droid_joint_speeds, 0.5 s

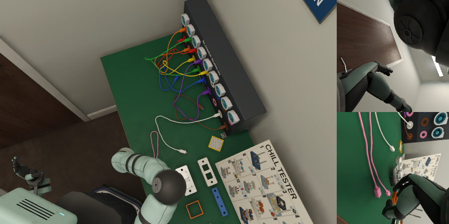R joints 134 38 -125 121 142 -113 165, 387 -206 844, -49 -42 -77, 65 -76 1, 14, tips 14 21 91, 14 59 91, 6 36 62. L joints -30 23 -18 144 0 79 27, 238 229 1001, 48 -50 72, -5 -83 -55, 81, tips 13 10 103, 18 -89 104, 3 -90 105. Torso joints 137. Base. Camera 374 -258 1875, 28 13 -95, 42 -91 0

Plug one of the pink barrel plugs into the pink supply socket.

[-0.14, -0.05, -0.02, -0.06, -0.14, 0.07, 0.00, 0.82, 0.000, 0.000, 0.000, 0.000, 0.000, 0.000, 0.000, 0.000, 0.000, 0.00, 0.00, 0.00, 0.00, 0.00, 0.00, 0.00, 0.00, 0.000, 0.000, 0.000, 0.000, 0.000, 0.000, 0.000, 0.000, 0.000, 0.000, 0.000, 0.000, 0.000]
